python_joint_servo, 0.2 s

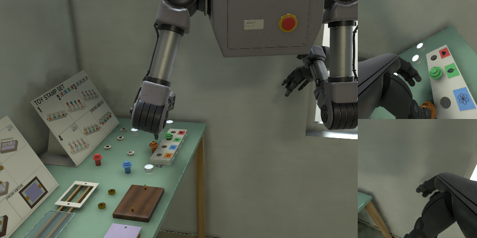R joints -23 0 137 21 -70 24, 361 -178 232, 10 57 -81, 98 -19 -1, 96, tips 15 -12 123, 26 105 124, 5 106 125, -16 106 122, -40 102 103. L joints -30 17 114 7 -46 13, 322 345 82, 2 -1 -100, -100 -5 -1, 54, tips 15 -13 124, 24 -81 125, 5 -81 125, -11 -40 66, -27 -38 60. Torso joints 570. Base. Camera -1129 215 759, 92 2 -39, 1 -100 -4
right.servo_j([-0.400, 0.004, 2.400, 0.374, -1.228, 0.427])
right.gripper.move(0.096)
right.move_thumb(0.015, -0.012, 0.123)
right.move_index(0.026, 0.105, 0.124)
right.move_middle(0.005, 0.106, 0.125)
right.move_ring(-0.016, 0.106, 0.122)
right.move_little(-0.040, 0.102, 0.103)
left.servo_j([-0.516, 0.295, 1.988, 0.122, -0.806, 0.234])
left.gripper.move(0.054)
left.move_thumb(0.015, -0.013, 0.124)
left.move_index(0.024, -0.081, 0.125)
left.move_middle(0.005, -0.081, 0.125)
left.move_ring(-0.011, -0.040, 0.066)
left.move_little(-0.027, -0.038, 0.060)
torso.move(0.570)
base.move(0.000, 0.000, 0.000)

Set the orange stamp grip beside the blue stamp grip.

right.servo_j([-0.400, 0.005, 2.400, 0.373, -1.226, 0.428])
left.servo_j([-0.561, 0.385, 1.977, 0.250, -0.733, 0.141])
left.move_ring(-0.012, -0.040, 0.066)
left.move_little(-0.027, -0.038, 0.059)
